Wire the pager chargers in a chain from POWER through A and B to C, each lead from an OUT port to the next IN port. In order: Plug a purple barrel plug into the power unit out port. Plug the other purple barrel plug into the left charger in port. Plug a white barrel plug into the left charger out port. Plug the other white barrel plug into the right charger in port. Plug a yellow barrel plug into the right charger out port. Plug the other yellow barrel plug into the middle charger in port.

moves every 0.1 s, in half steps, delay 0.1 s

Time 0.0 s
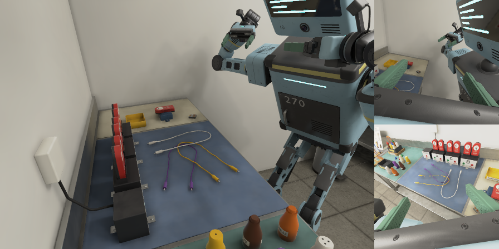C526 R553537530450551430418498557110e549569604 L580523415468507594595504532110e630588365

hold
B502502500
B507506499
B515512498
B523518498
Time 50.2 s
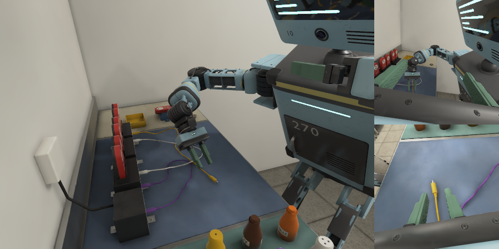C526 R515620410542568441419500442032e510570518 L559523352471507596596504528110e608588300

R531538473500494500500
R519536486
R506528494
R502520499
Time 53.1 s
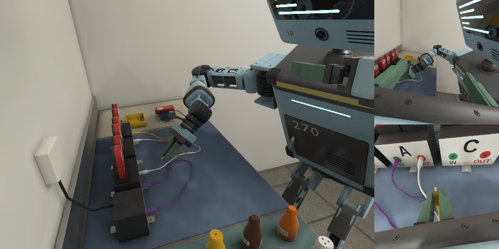C526 R474620428435567463451500587010e516570525 L559523352471507595596504528110e608588300

R430506505501532502500
R438506496501518502500
R451506492
R475504493
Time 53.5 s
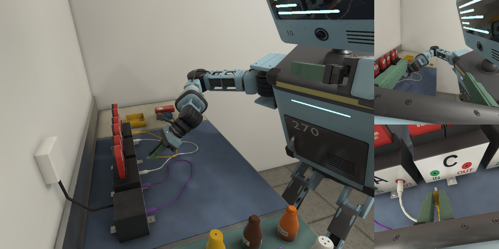C526 R460622428428566478471500596010e510572517 L559523352471507595596504529110e608588300

hold
R500500500
hold
R497500499
R489500497499500498500e496492495
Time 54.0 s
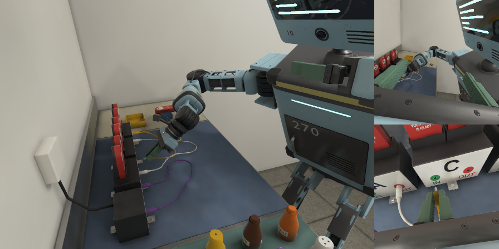C526 R458622428428566478471500596010e509573516 L559523352471507595596504528110e608588300

R478500496501498496500
R474498496501498496500
R478500496
R482498495
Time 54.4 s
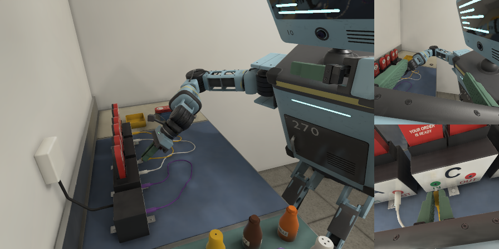C526 R454622427430568478470500595010e508572515 L559523352471507596596504528110e608588300

R484500495
R488498495500500500500
hold
hold
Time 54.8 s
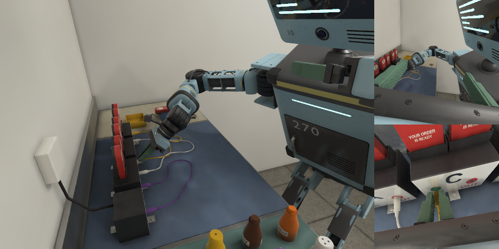C526 R452622426431569478470500595010e508572513 L560523352471507596596504528110e608588300

R488500495
R481500493
R477500493
R472500492
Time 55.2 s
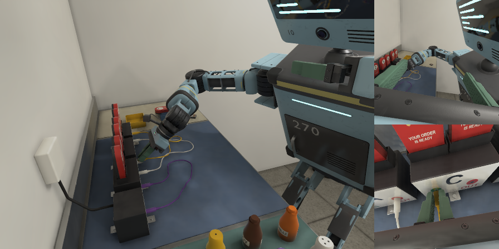C526 R451622426431569478470500595010e507572513 L560522352471507596596504528110e608588300

R477500493
hold
hold
R479500494
R481500493
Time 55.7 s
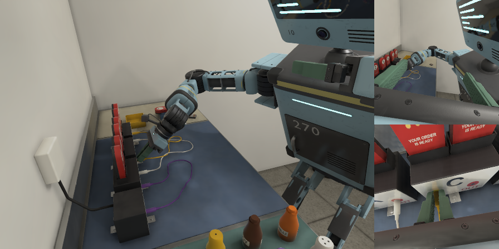C526 R450622426432570478470500595010e507572512 L560522352471507595596504528110e608588300

R491500497499500503500
R502500499500500500500
R504500501
hold
hold
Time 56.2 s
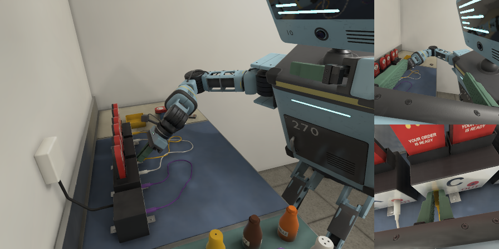C526 R450622426432570479470500595010e507572512 L559523352471507595596504529110e608588300

hold
R504500499500500500522
hold
hold
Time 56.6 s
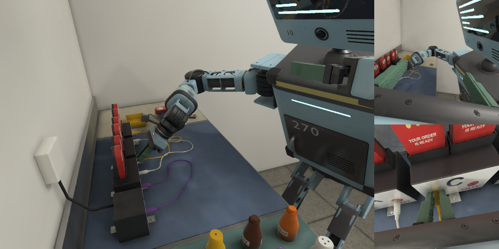C526 R450622426432570478470500595020e507572513 L559523352471507595596504529110e608588300

hold
R501498502
R512482505
R526462509500500500540
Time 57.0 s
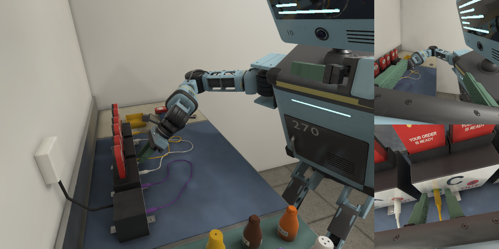C526 R451622426432570478470500595032e507572513 L559523352471507596596504528110e608588300

R544444513500500500540
R560434517500500500540
R574430521499500498540
R581430523499500498540
